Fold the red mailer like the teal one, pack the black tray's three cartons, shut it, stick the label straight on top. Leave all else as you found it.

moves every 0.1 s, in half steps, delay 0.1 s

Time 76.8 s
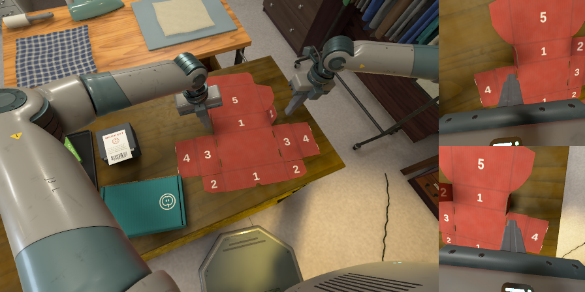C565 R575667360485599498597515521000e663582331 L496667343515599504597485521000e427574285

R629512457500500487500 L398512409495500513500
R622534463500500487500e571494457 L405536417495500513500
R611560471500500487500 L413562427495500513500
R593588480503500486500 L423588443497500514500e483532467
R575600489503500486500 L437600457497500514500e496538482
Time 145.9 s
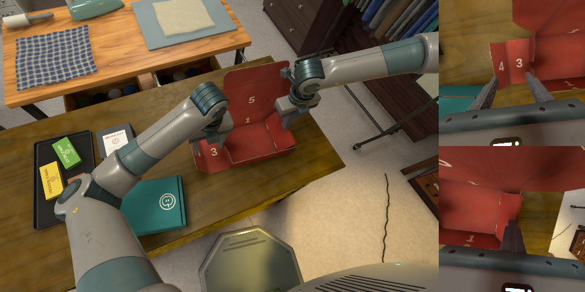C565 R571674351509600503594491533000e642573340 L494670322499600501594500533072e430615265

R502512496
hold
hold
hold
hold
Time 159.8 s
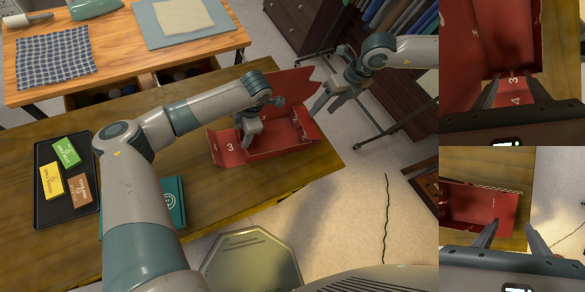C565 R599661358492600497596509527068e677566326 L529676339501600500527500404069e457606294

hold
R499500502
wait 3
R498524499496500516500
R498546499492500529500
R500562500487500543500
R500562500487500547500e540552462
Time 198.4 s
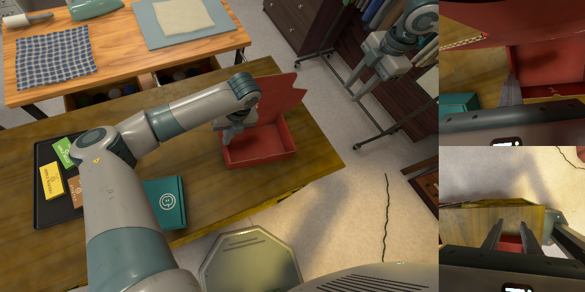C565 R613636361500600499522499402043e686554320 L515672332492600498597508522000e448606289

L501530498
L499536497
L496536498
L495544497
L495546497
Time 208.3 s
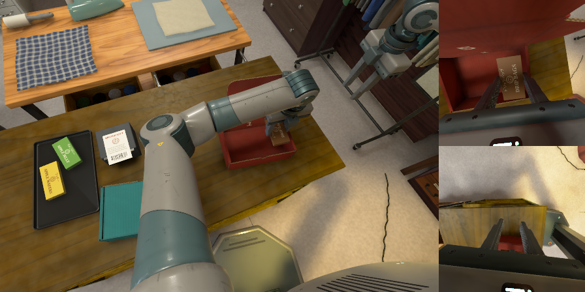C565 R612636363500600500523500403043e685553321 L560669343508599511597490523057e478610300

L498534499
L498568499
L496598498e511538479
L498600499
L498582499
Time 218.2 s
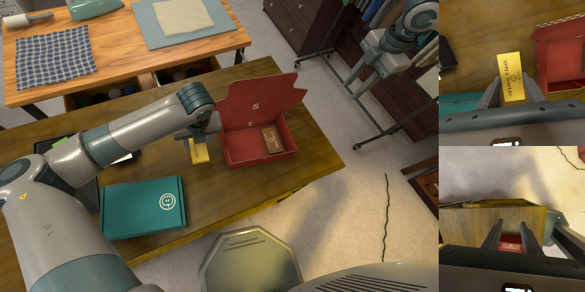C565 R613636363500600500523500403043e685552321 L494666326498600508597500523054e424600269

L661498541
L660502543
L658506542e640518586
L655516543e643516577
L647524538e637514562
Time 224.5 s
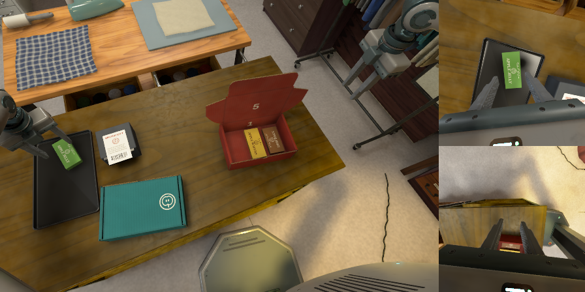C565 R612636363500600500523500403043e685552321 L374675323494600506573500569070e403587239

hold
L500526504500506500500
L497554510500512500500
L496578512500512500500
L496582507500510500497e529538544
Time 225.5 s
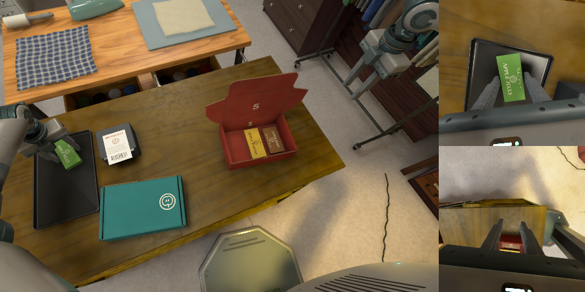C565 R612636363500600500523500403043e685552321 L373691325495600507577500564061e408594246

L503498499500500500497
hold
L501496498500500500497
hold
L501496498500500500497
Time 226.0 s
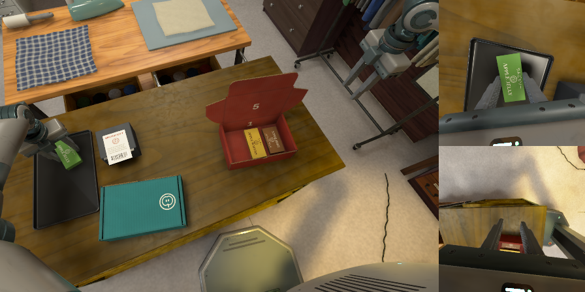C565 R612636363500600500523500403043e685552321 L373692325495600507577500564055e408594246

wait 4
L504496497
hold
hold
hold
L503470499
L503444499
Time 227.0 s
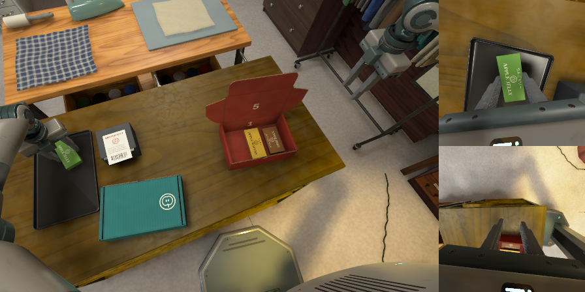C565 R612636363500600500523500403043e685552321 L373691325495600507577500564054e408594246

L503420499
L508410497
L530396497499502502500
L561388499499506502500
L602408498498512504500
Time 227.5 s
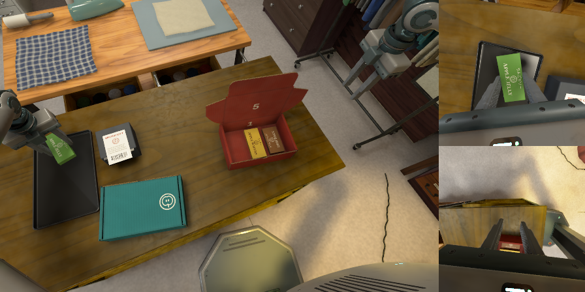C565 R612636363500600500523500403043e685552321 L375675325494600507577500563054e404588242

L636440497498518504500e488476480
L658472497496520503500
L669488498496522503500
L672496497496522503500
L674498498496522503500
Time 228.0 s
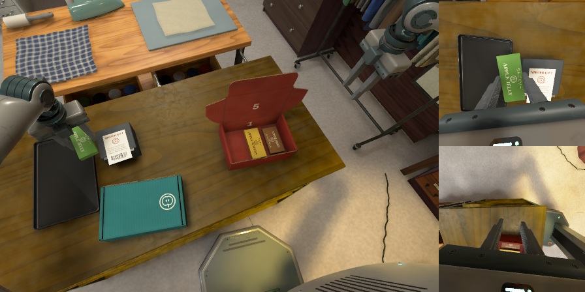C565 R612636363500600500523500403043e685552321 L402666325492599506584504553054e401583236

L674498496497522501500
L673498495497522501500e523524552
L672498497496522503500e529526562
L670496496498522504500e537530573
L672496497498522504500e545536579
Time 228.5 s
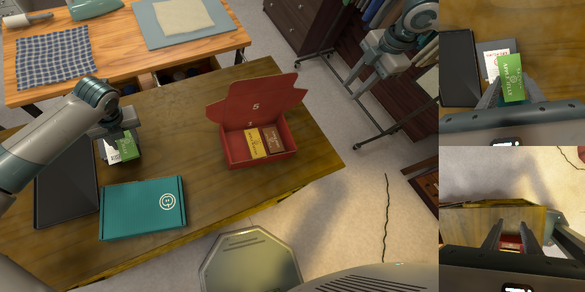C565 R612636363500600500523500403043e685552321 L437666325490599506591507540054e405587244

L670498496498522504500e553538585
L670498496498522504500e563540592
L669498498498520504500e571538599
L670496501499514502500
L668496504
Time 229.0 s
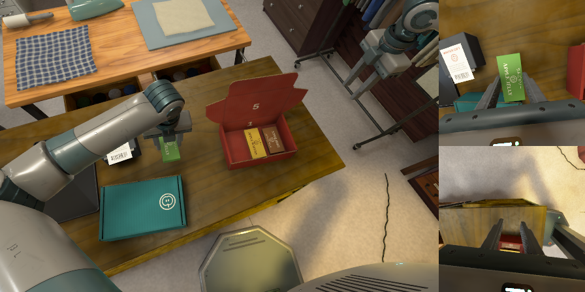C565 R612636363500600500523500403043e685552321 L471666325488599506596510526054e415594260

L667498511500504500500
L667500520
L664502529
L664504540e635528597
L660512543e639524588
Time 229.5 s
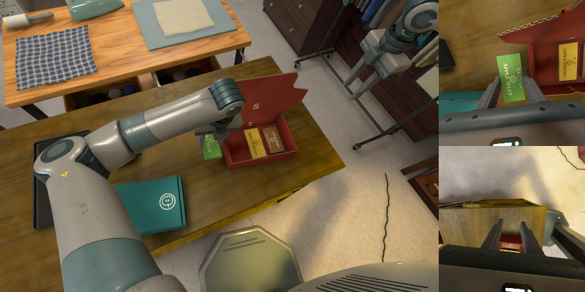C565 R613636363500600500523500403043e685552321 L508666329487599506597511523054e442604285

L651520543e635520575
L606518529
L559510516501502498500
hold
hold
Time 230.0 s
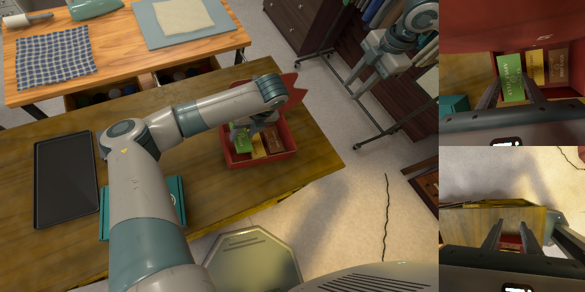C565 R613636363500600500523500403043e685552321 L528669336487599506597511523054e460607294

L497498496501500498500
hold
L499516497
L500550496
L498582495501498498500
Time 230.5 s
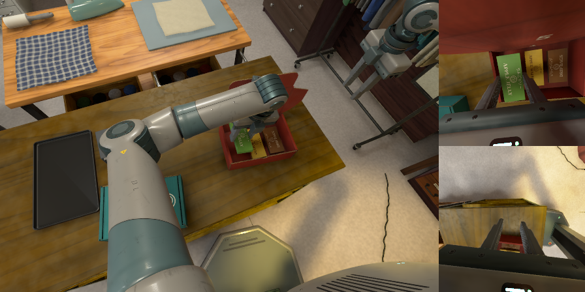C565 R613636363500600500523500403043e685552321 L528670336488599506597510523054e460607294

L498600495
L497592496
L499574497502500496500
L501550498504500493500
L503530499504500488500
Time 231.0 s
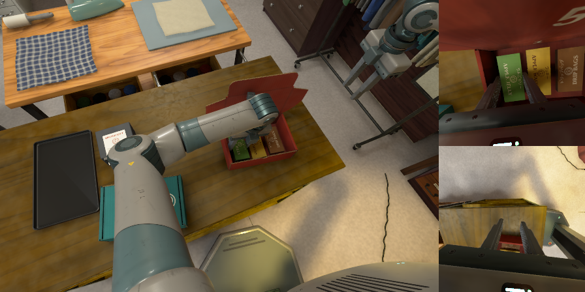C565 R613636363500600500523500403043e685552321 L528688335489599506597509524054e461616290

L503516499504500488506
hold
hold
hold
hold
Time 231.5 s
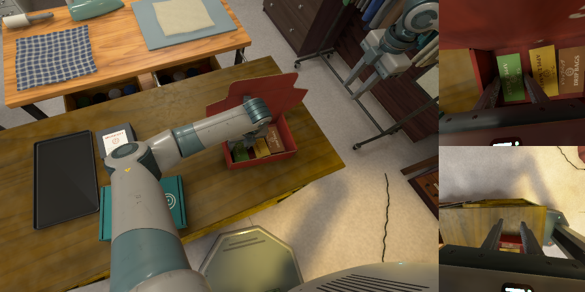C565 R613636363500600500523500403043e685552321 L529691335495600508597503524060e459618286

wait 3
L499486497501500503500
L496464498499500506500e505478521
L497436496498500508500e503466529
L497414496e498458530
L499404493e495458527
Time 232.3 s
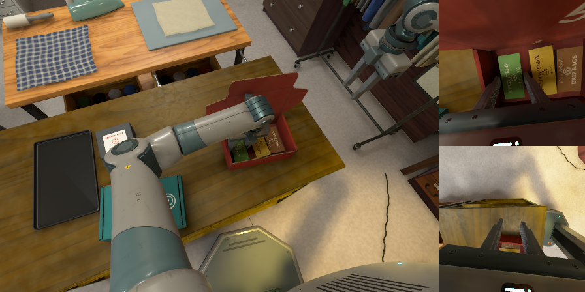C565 R613636363500600500523500403043e685552321 L528685335492599507597506524060e459614290

L497398492e492456525
L493398492500504500500
L486398493501512498500
R480498499 L479400494504530496500
R448496505 L470402494509554491500
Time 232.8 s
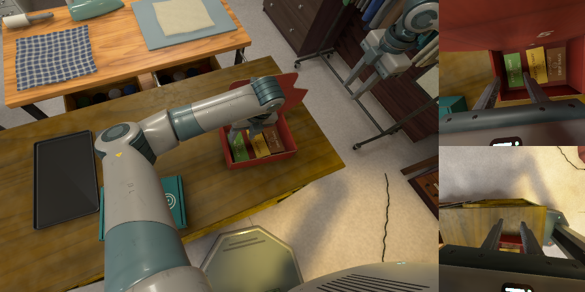C565 R613636363500600500523500403043e685552321 L528667335491599508597507522060e457607293

R417496509 L458406494513572487497
R395496512 L448410496516584486500
R389496511 L439414496515588483497
R389496511 L437416497517588484500
R392496510 L433422504517588484497
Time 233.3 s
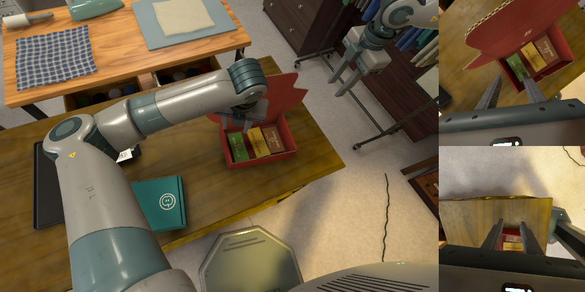C565 R598636365500600500523500403043e673552329 L520649334505598517597499476054e439595288

R394496511 L428430513517588484500
R410496510 L424446527516588486497
R441498506 L421466541516590486500
L424486553517588484497
L428504562517588484500
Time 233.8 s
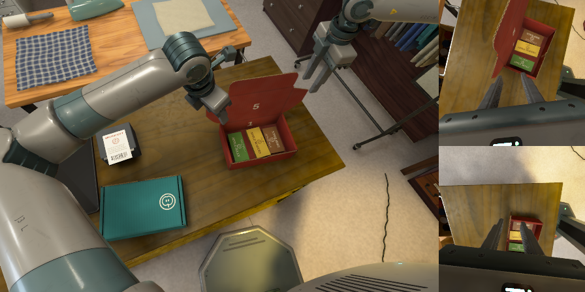C565 R578635367500600499523499403043e656553337 L503636339529594516560495420045e419585272

L443512556516574486500
L466510537511548492500
L485504517
L496500503504508500500
hold
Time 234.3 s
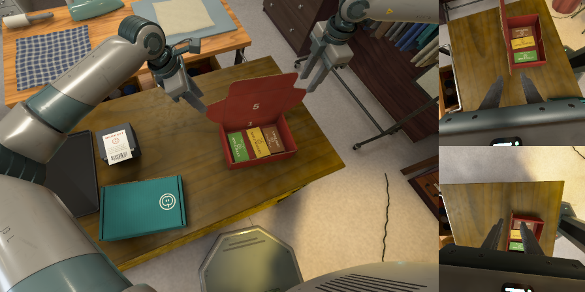C565 R578635368500600500523500403043e656553337 L494638347542590509525498403045e418585271

hold
R501498498500498500500
R501498498
hold
hold
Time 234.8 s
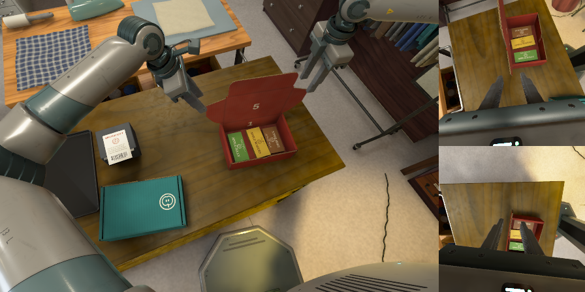C565 R578635368500600500524500403043e656553337 L494638347542590510524500403045e418585270

hold
hold
L499500497
R502498496
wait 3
R499532497502500501496e491516504 L516530499500500500495
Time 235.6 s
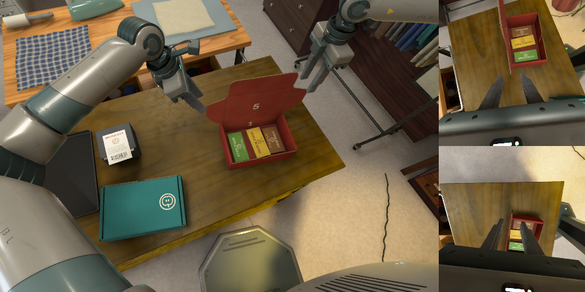C565 R578635367500600500524500403043e656553337 L494638347542590510524500403045e418586270

R497566496502500501492e487532504 L529560501500500500491
R496580496 L535572502502500501500e522534514
R497568496502500501464 L528558503502500501464
R499538497 L515534501
hold
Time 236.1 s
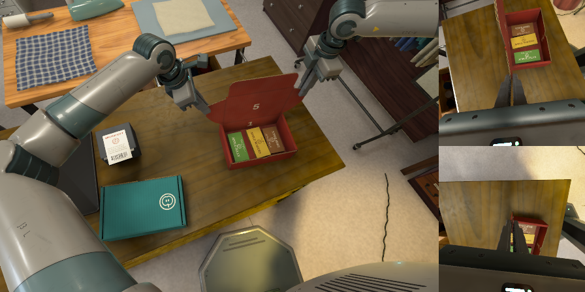C565 R577646367500600501524501403002e655558338 L498648348541591511524501403002e421590272

hold
L507512499
hold
R498514499498504499500 L507512499497498501500
R501514494498516499500 L510512494497486501500
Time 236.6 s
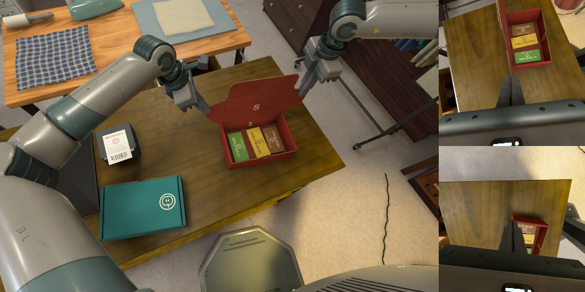C565 R577646367500600501524501403002e655558338 L498648348541590511524501403002e421590272

R500514487498532499500 L512512486497468501500
R501514480498552499500 L516512477497448501500
R500514473498568499500 L522512471497434501500
R496514469500578500500 L527512469498422499500
R493514465500584500500 L532512467498418499500
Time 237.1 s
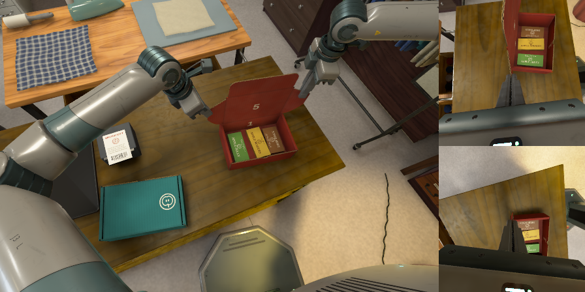C565 R577646364500600501489501401002e656559337 L500648344535591524555501417002e418592267

R489514463499588502500 L538514470498414499500
R488514462499588502500e495508502 L541514472501414498500
R483516462501588503500 L543514477501412498500
R481516461501586503500 L544514480504412497500
R480516463502584505500 L545514482504414496500
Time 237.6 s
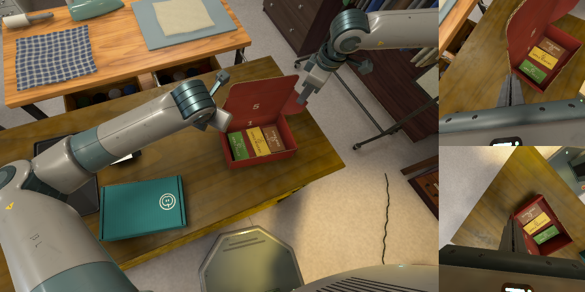C565 R575647358499600505434503425002e656560337 L507648338514589543593503463002e424601269

R478516464504582506500 L543514486507418495500
R477516466504580506500 L541516489509420496500
R478516469504576509500 L540516491510424494500
R480518470508564511500e490522502 L534518490513436496500e592560531
R486522470514550512500e498520499 L526520488520450497500
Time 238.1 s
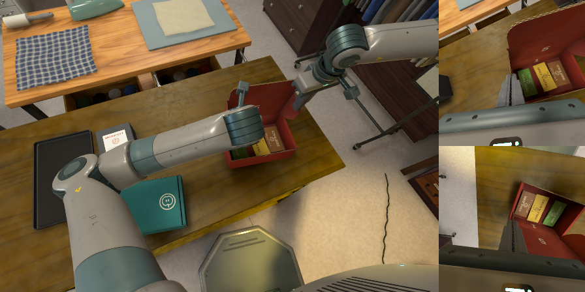C565 R571648353497599513405501470002e655563337 L516650336491585552599501517002e444616278

R494528468523530512500e504526496 L517528479529468501500
R501534462532516512500 L512534472536484505500
R507542459543506513500 L508542466545494509500
R509548455549502514500 L507546463550498512500
R509548460549500514500 L506546465550498512500e507550450
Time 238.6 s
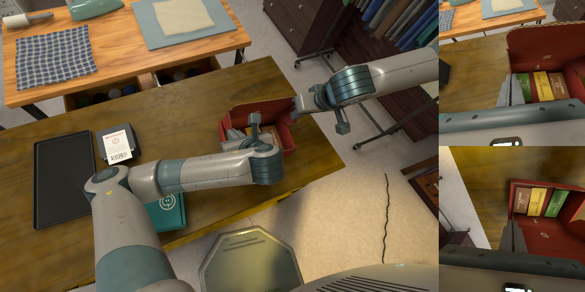C565 R571653346491592539402498482002e657571335 L519657331480567572595497529002e449626272

R507544463545502514500 L507540468547498513500e510542458
R505530473530502511500 L505526478531500509500
L503512486518500505500
hold
L500500496
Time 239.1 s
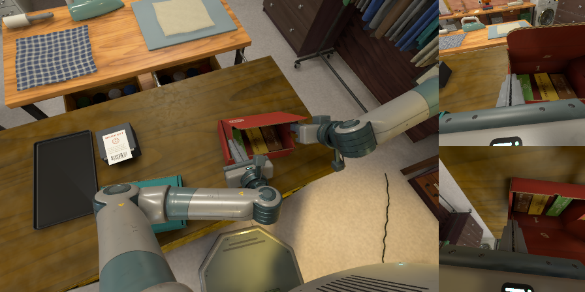C565 R572659342486581558402496482002e657584333 L519662327477549584596496529002e451632266

R500502496
R500502496498500499500
R500502496498500499516
hold
hold
hold
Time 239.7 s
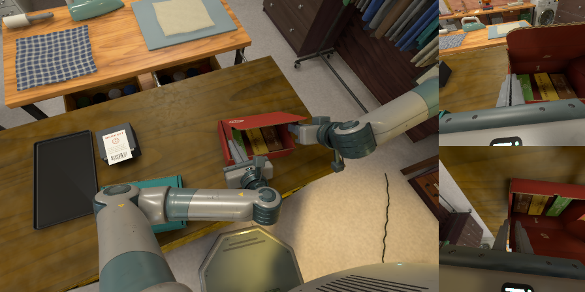C565 R572659341486581557402496482018e657584333 L520662327477549584596495529002e450632266

R503486490488500496500
R507462472466500492500e504434513
R514438460450498488500
R529422470455492486500
R544414489472482488500
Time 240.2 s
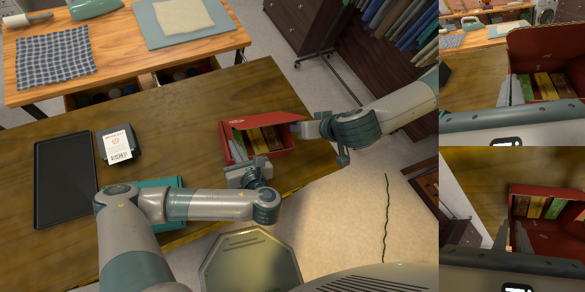C565 R573655339489588546402497482018e658576334 L520662327477549584596495529002e450632266

R547408508488458485500
R538404522495436479500e558394478 Le499500502
R516398526497420476500e532388485
R490400529497414474500e504392496
R459410524497412474500
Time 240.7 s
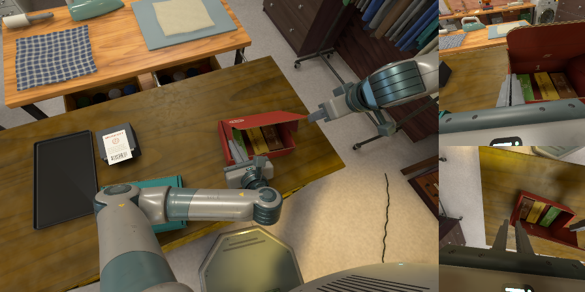C565 R580637340489594531411505454018e669556331 L520662327477549584596496529002e451632266

R435428518498410472523
R414460506498410472500
R401490497498410472528
R395512490497410474500e376484541
R395522487497410474500e367490536
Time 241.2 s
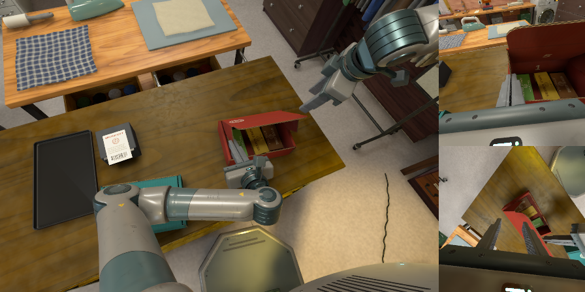C565 R566625343491597522463518409057e652541338 L520662327477549584596496529002e451632266

R394526484497410474500e366492531
R400528481498416477500
R430532474499438484500
R467536463
R497544458
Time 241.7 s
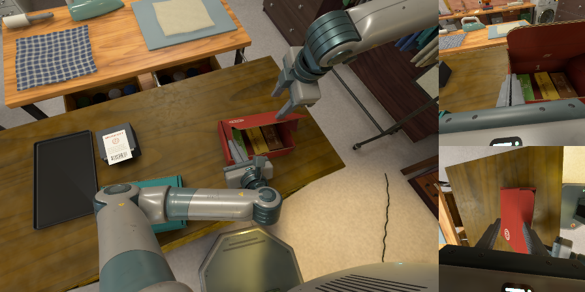C565 R547631340496599517519517403057e630541342 L519662327477549584596496529002e451632266

R508552457
R509562464
R505568476
R502566487
R500558496 L501496498498500499516
